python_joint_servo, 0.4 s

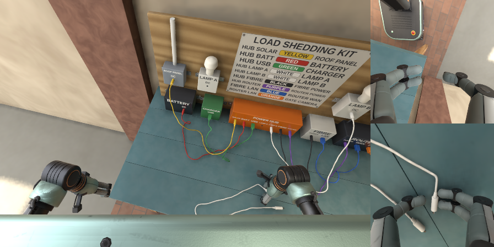R joints -23 21 101 20 -77 39, 278 -342 -2, 0 0 -100, 82 -57 0, 20, tips 0 -20 129, 12 18 129, -12 18 130. L joints -31 31 118 27 -84 -75, 260 341 77, 0 0 -100, 0 100 0, 36, tips 0 27 129, 12 -26 130, -12 -26 130. Torso joints 910. Base. Head 0 58. Camera 117 1 817, 52 0 -85, 0 -100 0
right.servo_j([-0.406, 0.366, 1.754, 0.344, -1.340, 0.679])
right.gripper.move(0.020)
right.move_thumb(0.000, -0.020, 0.129)
right.move_index(0.012, 0.018, 0.129)
right.move_middle(-0.012, 0.018, 0.130)
left.servo_j([-0.535, 0.549, 2.066, 0.470, -1.473, -1.317])
left.gripper.move(0.036)
left.move_thumb(0.000, 0.027, 0.129)
left.move_index(0.012, -0.026, 0.130)
left.move_middle(-0.012, -0.026, 0.130)
torso.move(0.910)
base.move(0.000, 0.000, 0.000)
head.move(0.001, 1.020)

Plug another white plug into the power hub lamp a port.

right.servo_j([-0.402, 0.363, 1.743, 0.342, -1.335, 0.675])
right.gripper.move(0.009)
right.move_thumb(0.000, -0.014, 0.130)
right.move_index(0.012, 0.011, 0.131)
right.move_middle(-0.012, 0.011, 0.131)
left.servo_j([-0.533, 0.549, 2.068, 0.470, -1.476, -1.317])
left.gripper.move(0.037)
left.move_middle(-0.012, -0.027, 0.130)
head.move(-0.001, 1.018)
